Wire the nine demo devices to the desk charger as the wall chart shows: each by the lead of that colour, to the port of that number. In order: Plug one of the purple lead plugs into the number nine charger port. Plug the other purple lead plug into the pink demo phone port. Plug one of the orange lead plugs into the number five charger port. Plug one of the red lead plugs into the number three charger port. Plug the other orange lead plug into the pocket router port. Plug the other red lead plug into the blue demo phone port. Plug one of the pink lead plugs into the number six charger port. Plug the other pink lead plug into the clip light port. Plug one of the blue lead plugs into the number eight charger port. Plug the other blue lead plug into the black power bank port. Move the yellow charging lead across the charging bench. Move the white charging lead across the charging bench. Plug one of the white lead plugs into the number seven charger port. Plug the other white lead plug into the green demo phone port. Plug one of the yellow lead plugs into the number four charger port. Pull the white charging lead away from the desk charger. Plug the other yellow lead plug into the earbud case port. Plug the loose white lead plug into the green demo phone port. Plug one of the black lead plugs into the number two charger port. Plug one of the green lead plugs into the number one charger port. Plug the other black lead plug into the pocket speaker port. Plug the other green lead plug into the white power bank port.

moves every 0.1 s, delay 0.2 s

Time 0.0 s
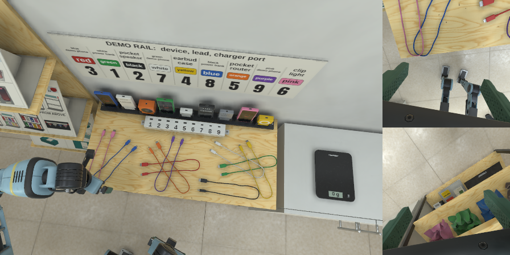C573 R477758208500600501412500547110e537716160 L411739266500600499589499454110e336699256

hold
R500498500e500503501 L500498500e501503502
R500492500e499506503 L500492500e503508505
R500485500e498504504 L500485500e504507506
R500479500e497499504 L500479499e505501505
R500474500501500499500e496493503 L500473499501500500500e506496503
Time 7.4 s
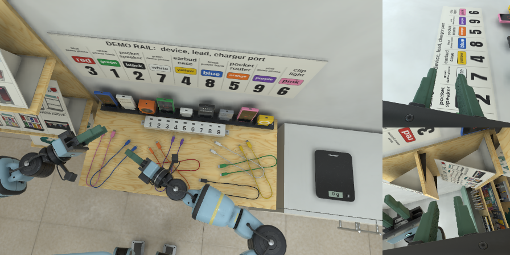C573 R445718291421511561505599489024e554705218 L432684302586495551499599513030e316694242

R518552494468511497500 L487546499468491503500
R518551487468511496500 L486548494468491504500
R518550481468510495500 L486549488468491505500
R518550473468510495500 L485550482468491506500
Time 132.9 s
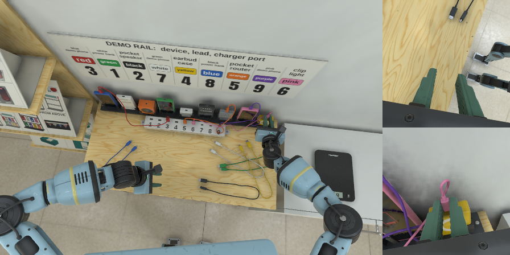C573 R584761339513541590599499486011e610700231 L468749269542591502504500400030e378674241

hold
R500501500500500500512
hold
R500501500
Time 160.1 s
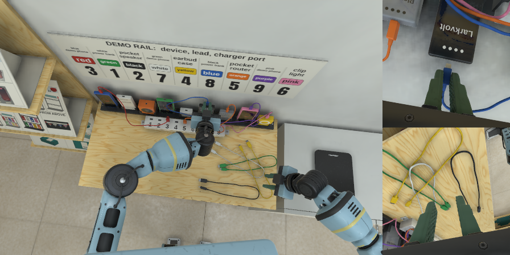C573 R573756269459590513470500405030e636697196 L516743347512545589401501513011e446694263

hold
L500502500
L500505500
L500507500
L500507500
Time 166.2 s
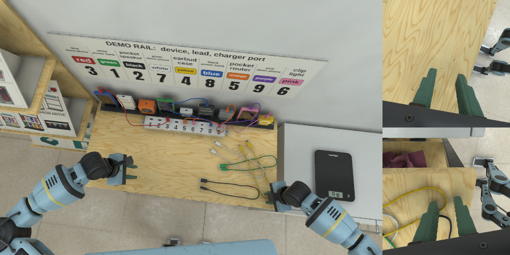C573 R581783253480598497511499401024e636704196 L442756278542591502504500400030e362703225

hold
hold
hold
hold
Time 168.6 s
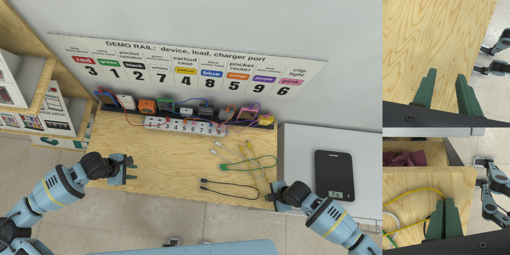C573 R581781253480598497511499401002e636703195 L442756278542591502504500400030e362703225

R498461506
R497462507
R496463508e498486506
R496463510e497485508
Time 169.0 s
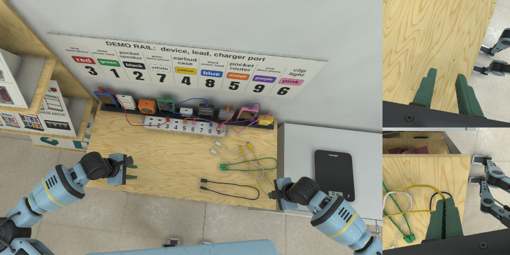C573 R580764255480598497511500401002e636699195 L442756278542591502504500400030e362703225

R496462511e495487511
R495464512e495487511
R495464513
R494464515
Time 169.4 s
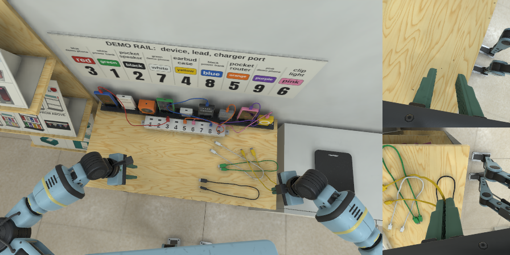C573 R578747259480598497511499401002e635693198 L442756278542591502504500400030e362703225

R494465515
R494465515
R494464515
R494465515
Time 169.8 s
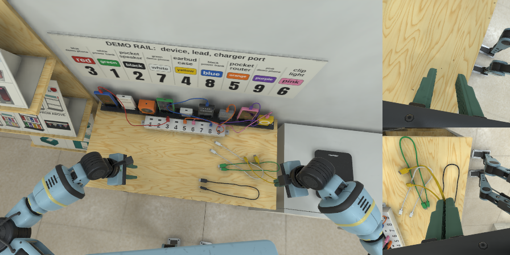C573 R576731265480598497511499401002e632687204 L442756278542591502504500400030e362702225

R494465515e488483514
R495469513e488484513
R496474511e489486511
R497481509
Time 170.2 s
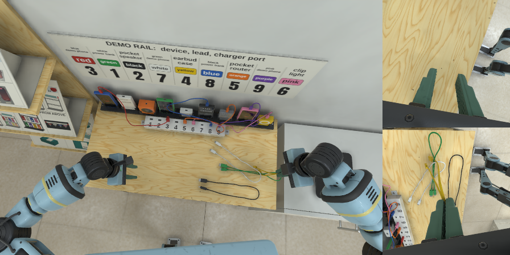C573 R573714273480598497511499401002e625679213 L442756278542591502504500400030e362703225

R498487506
R499493503
hold
R500500500
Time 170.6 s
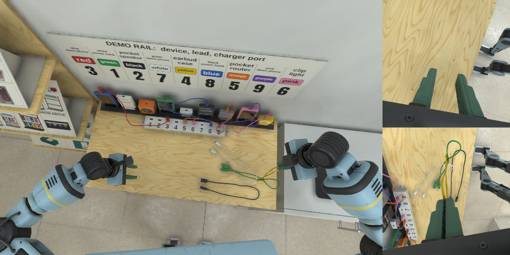C573 R572706276480598497511499401002e623676215 L442756278542591502504500400030e362702225

hold
hold
hold
hold
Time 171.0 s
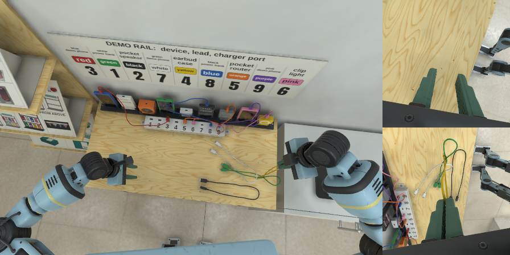C573 R572706276480598497511499401002e622676215 L442756278542591502504500400030e362702225

hold
hold
hold
hold
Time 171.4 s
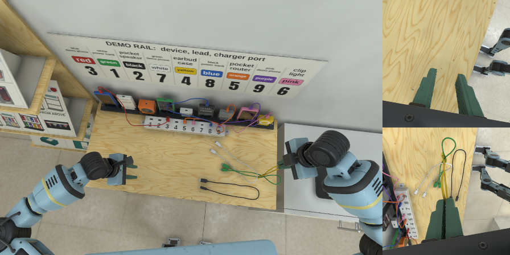C573 R572706276480598497511499401002e622676215 L442756278542591502504500400030e362702225

hold
hold
R500509500
R500520500
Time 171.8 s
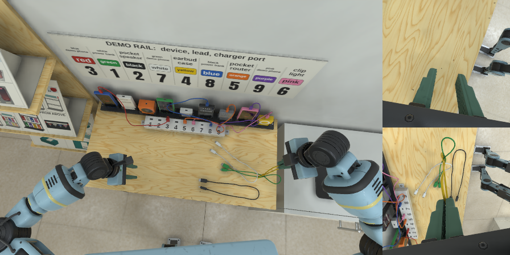C573 R572706276480598497511499401002e623676215 L442756278542591502504500400030e362702225

R501530499
R504535499
R510536497
R517532495e512513486
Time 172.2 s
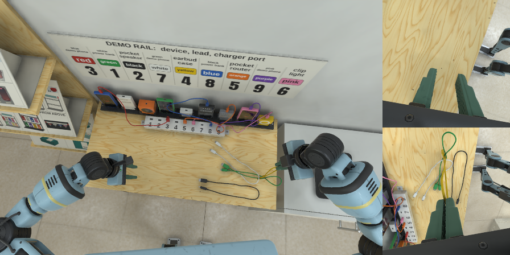C573 R572714276480598497511499401002e624680215 L442756278542591502504500400030e362702225

R525526493e513508482
R531520491
R534514490
R536513490
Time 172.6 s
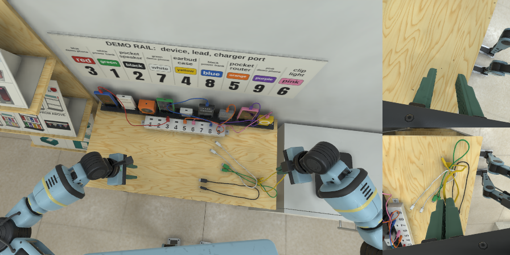C573 R579728274480598497511499401002e629686209 L442756278542591502504500400030e362703225

R536511490
R535511490
R532510491
R527508493
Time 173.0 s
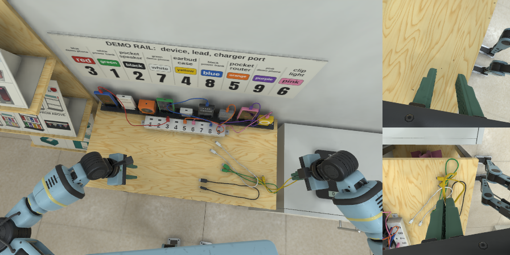C573 R595734269479598497511499401002e634689199 L442756278542591502504500400030e362702225

R520506495
R514505496
R507502498
hold
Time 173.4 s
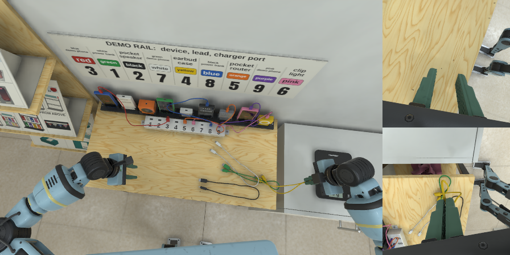C573 R607738266479598497511499401002e637692193 L442756278542591502504500400030e362702225

hold
hold
hold
hold
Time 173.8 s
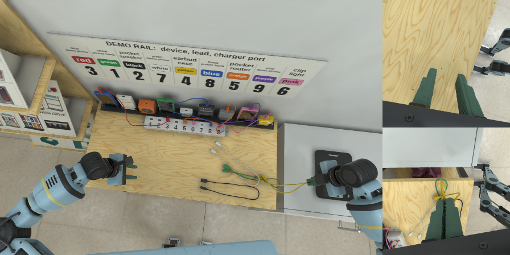C573 R609738266480598497511499401002e637692192 L442756278542591502504500400030e362702225

L513501501500501500497
L528502501500502500500
L543502502500503500500
L552502502500504500500
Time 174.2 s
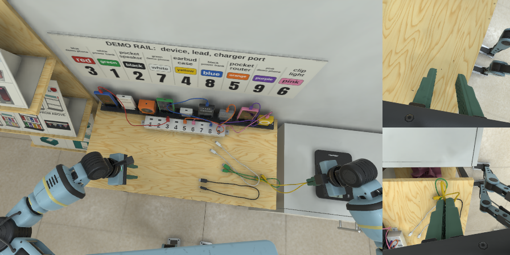C573 R608738265480598497511499401002e637692192 L444756278542591502504500400030e364703227

L556503502500505500500
L556503503500505500500e539505536
L556503503501504500500e542503534
Re500497499 L556502502501504500500e544504530
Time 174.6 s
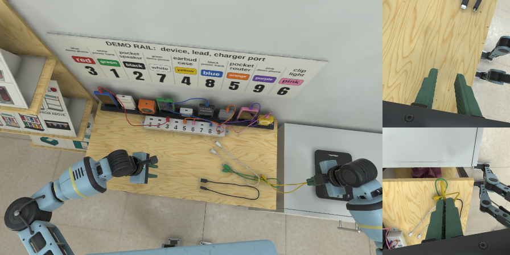C573 R609738266480598497511499401002e637692192 L469757279542591498496500400027e381707245

L556503502500504500500e546505527
L556503502500504499500e549504524
L556504502500505500500e550504520
L556501503501505500500e552502516
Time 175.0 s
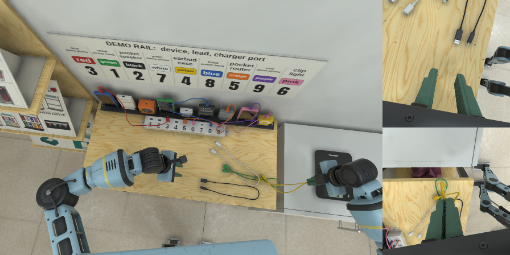C573 R609738266480598497511499401002e637691192 L491758279542591496491500400027e396708255

L556503502501504500500e554502512
L554503502500504499500e553502508
L548502502500504499500
L540502502501503500500
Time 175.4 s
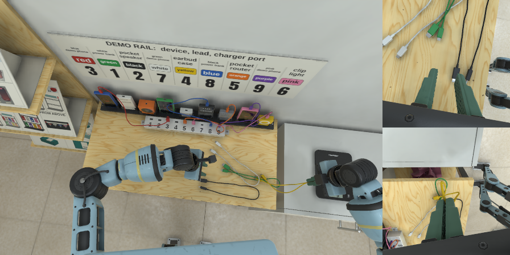C573 R609738266480598497511499401002e637691192 L516760280541591493484500401027e420710262

L530501502501502500500
L522501501
L511501501500501499500
hold
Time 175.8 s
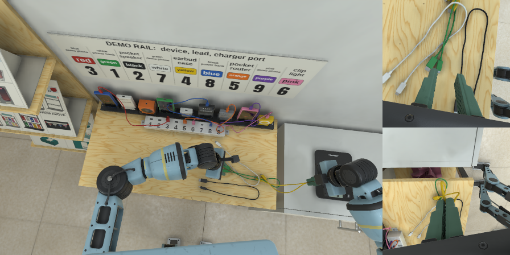C573 R609738266480598497511499401002e637691192 L535761281541591491479500402027e441710262

hold
hold
hold
R499500500 B500499500
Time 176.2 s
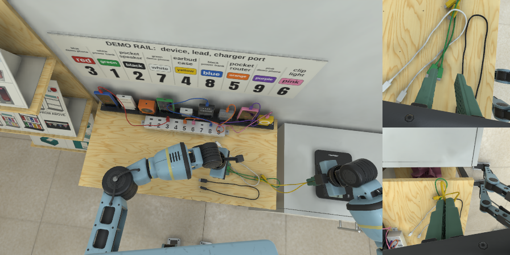C573 R609738266480598497511499401002e637691192 L537761281542590490478500402027e441711262

R496500501 B500497500
R494500502 B499494500
R492501502 B499492499
R491500502 B499490499
R488500503 B499488499
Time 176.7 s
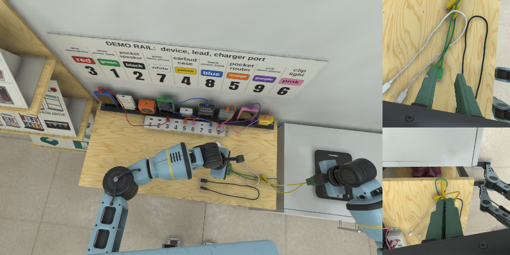C573 R608738266480598497511499401002e639691193 L538761281542590490478500402027e444711262

R486500504500499500500 B499487499
R486500504 B499486499
R485500504 B498486499
R485500504 B498485499
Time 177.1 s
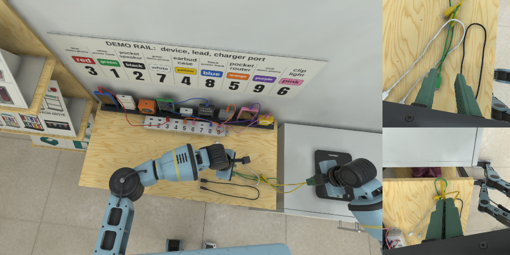C573 R608738266480598497511499401002e642691194 L543761280542590490478500403027e448711261

R484500503 B498485499
R485500504 B499485499
R486501504 B499486499
R487500504 L500500500 B499487499
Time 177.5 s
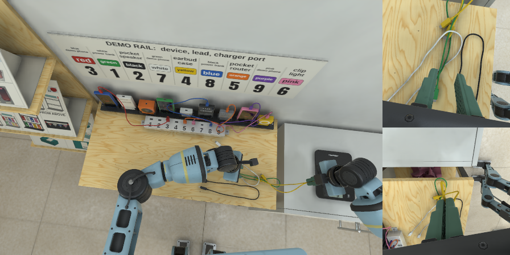C573 R608738265480598497511499401002e647691195 L550761278541590490477500403027e455711260

R488500503e497496506 B499488499
R489499502 B499490499
R491499502 B499492500
R494500502 B499494500
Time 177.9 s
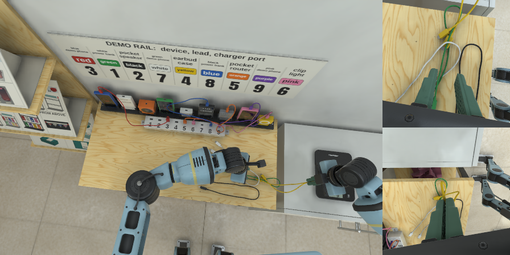C573 R609738266480598497511499401002e653690197 L557761276541590490477500403027e462711259

R496500501
B500499500
hold
hold
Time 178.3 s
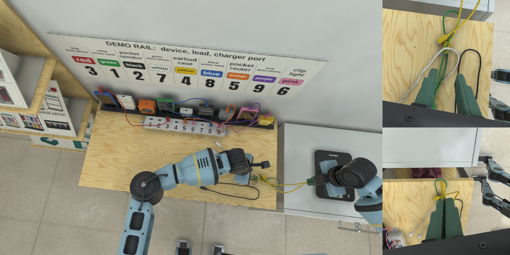C573 R609738266480598497511499401002e654690198 L559761276541591490477500403027e463711258

hold
L500510500
L500521500
L501528499
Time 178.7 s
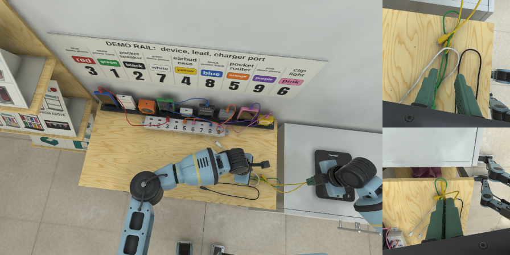C573 R608738266480598497511499401002e654690198 L559761276541590490477500403027e463711258

L501529499
L501524499
L500516500
L500509500
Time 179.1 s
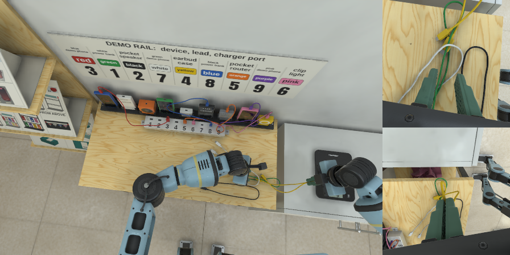C573 R608738266480598497511499401002e654690198 L559772276541590490477500403027e464717257

L500503500
hold
hold
L504504499
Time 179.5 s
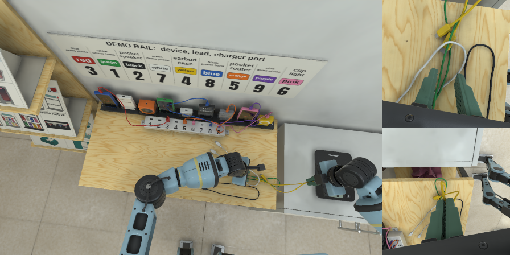C573 R608738266480598497511499401002e654690198 L560776275541590490477500403027e465720256

L508508497
L508512496
L507514497501500500500
L504513499
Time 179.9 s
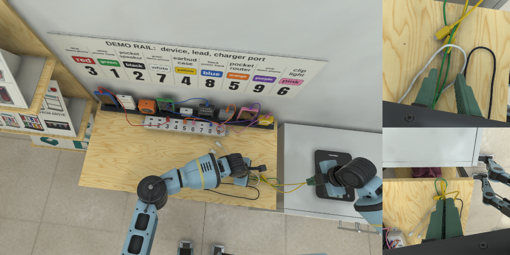C573 R608738266480598497511499401002e654690198 L562779275541590490477500403027e467720255

L501510499e503501499
L500507499
L501504500
L500504500
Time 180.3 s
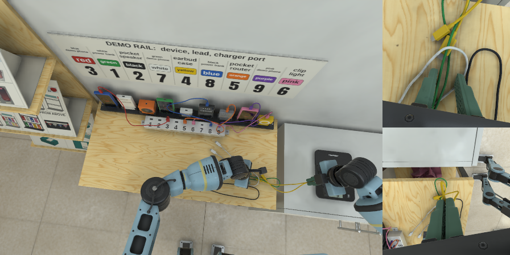C573 R608738266480598497511499401002e654690198 L563784274541591491477501403027e469723254

L500504500
hold
hold
L500504500500500501473
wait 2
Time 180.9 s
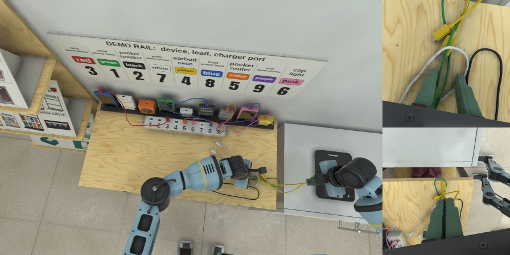C573 R608738266480598497511499401002e654690198 L563784274542590491477500403027e469723254

hold
hold
hold
R495498502
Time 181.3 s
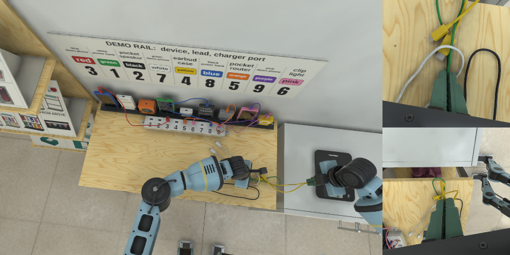C573 R608738265480598497511499401002e654690198 L563784273541591490477500403002e470722254

R488496503
R482494504
R480491505
R482486505
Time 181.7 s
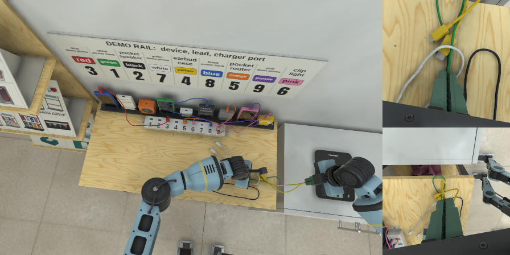C573 R605737266480598497511499401002e652689201 L563784273541591490477500403002e470722254

R486482504
R494479502
R500478501
R505479500
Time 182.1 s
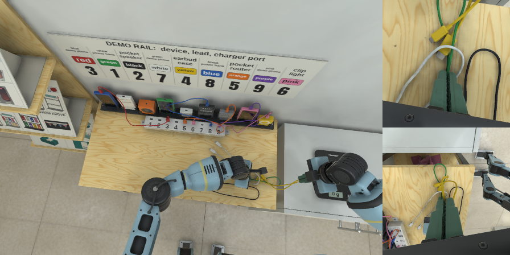C573 R598731268480598497511499401002e650687204 L563784273541591490477500403002e470722254

R507484499
R506488500
R505491500
hold
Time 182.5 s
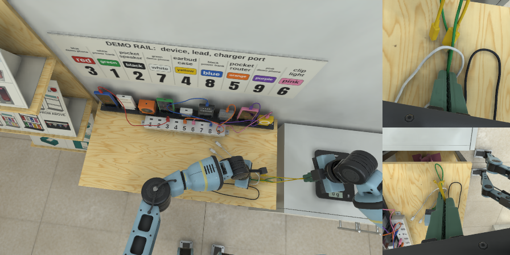C573 R599722267480598497511499401002e650685204 L563784273541591490477500403002e470722254

hold
hold
hold
hold
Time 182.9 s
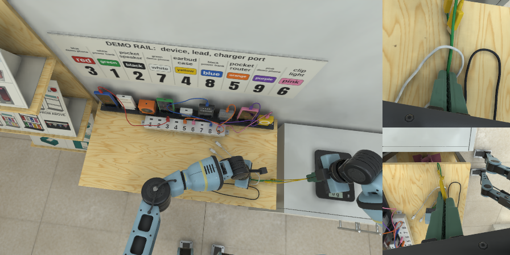C573 R601720267480598497511499401002e650684204 L563784273541591490477500403002e470723254

R500501501
R500501502
hold
hold
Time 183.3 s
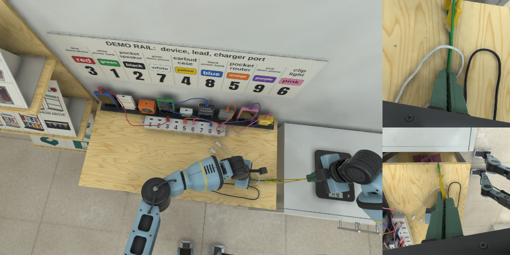C573 R600720267480598497511499401002e650684204 L563784273541591490477500403002e470722254

hold
hold
R501499500e500495499
R502497500
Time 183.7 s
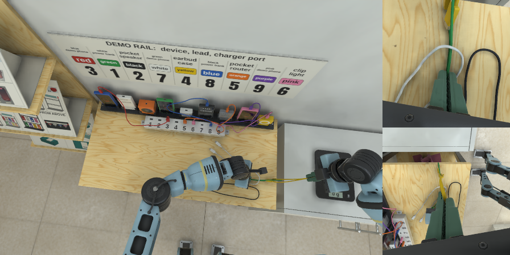C573 R600720267480598497511499401002e650684204 L563784273541591490477500403002e470722254

R502495500
R503495501
R503495501
R503495500
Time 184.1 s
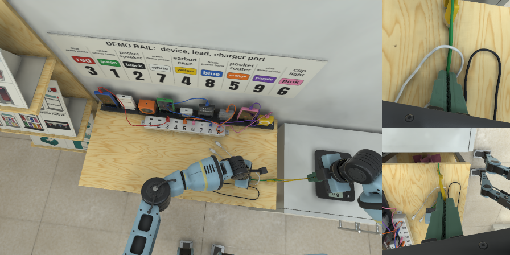C573 R601719267480598497511499401002e650682203 L563784274541591490477500403002e469723254

R503495500
R502495500
R502495501
R503495501
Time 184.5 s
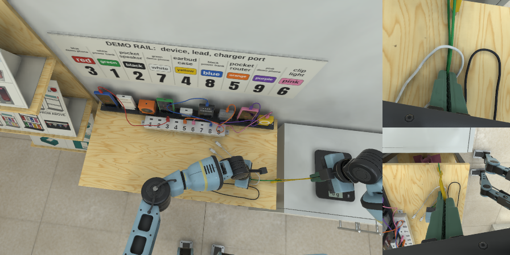C573 R602716267480598497511499401002e650682203 L563784274541591490477500403002e469723254

R503496500
R502496500
R502495500
R502495500
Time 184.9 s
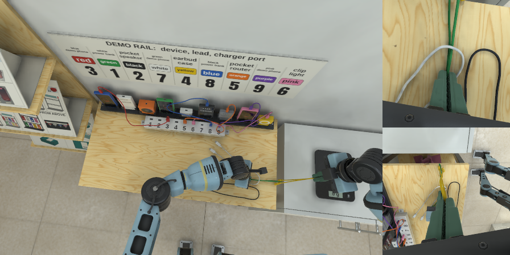C573 R603714267480598497511499401002e650681203 L563784274541591490477500403002e469723254

R503495500
R503495501
R503495501
R502495500
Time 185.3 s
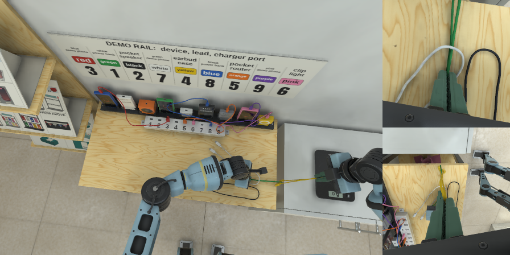C573 R604712266480598497511499401002e650680202 L563784274541591490477500403002e469723254

R502495500
R503496500
R503496500
R503495500
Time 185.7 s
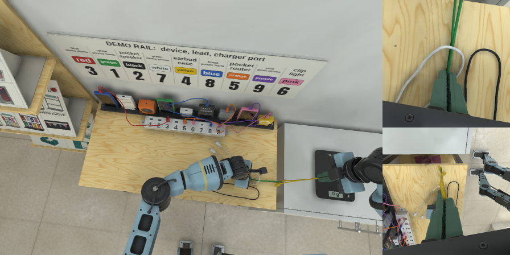C573 R605709266480598497511499401002e650680202 L563784274541591490477500403002e469723254

R503495501
R502495501
R502495501
R503495500
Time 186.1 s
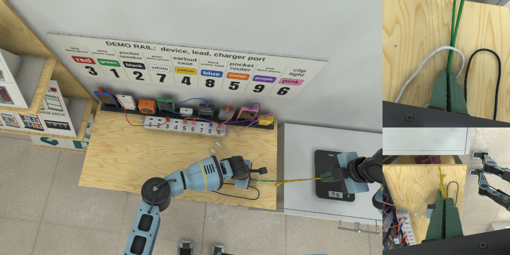C573 R606707266480598497511499401002e650679202 L563784274541591490477500403002e469723254

R503495500
R503495500
R502496500
R502496501
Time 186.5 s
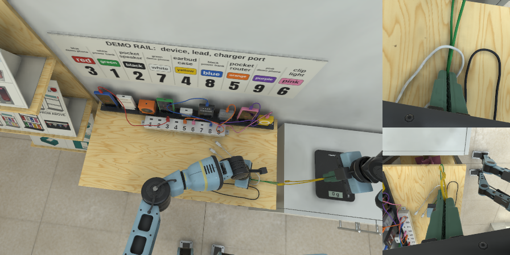C573 R607705266480598497511499401002e650678202 L563784274541591490477500403002e469723254

R503495501
R503495500
R502497500
hold
